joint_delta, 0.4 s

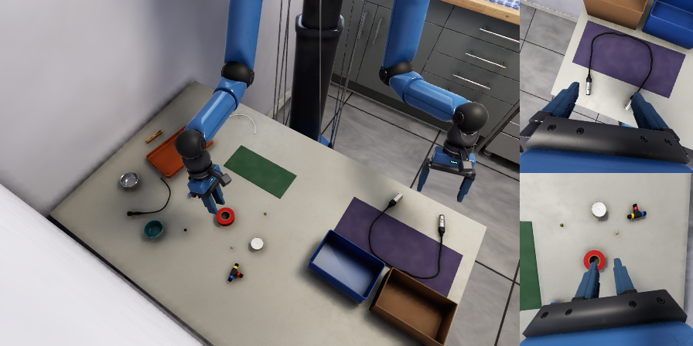R joints 14 19 85 17 -91 97, 600 -278 959, 28 23 -93, 92 -34 20, 28. L joints 23 5 111 11 -93 141, 518 354 1003, 43 -2 -90, -29 -95 -12, 94. Torso joints 790. Base. Camera 1033 -89 1857, -52 -7 -85, -10 99 -2

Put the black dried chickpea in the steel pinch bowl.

R523500476499557635500 B500500500
